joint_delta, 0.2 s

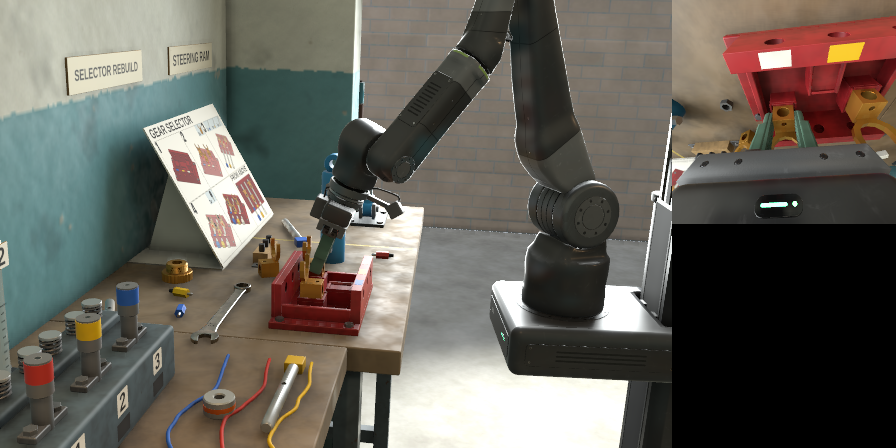R joints -21 28 112 -22 24 46, 503 73 60, 34 -3 -94, 10 100 0, 28. Torso joints 398. Base. Camera 415 1327 477, 5 -96 -27, -100 -6 3

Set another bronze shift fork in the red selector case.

R500500500501500499510 B500500500
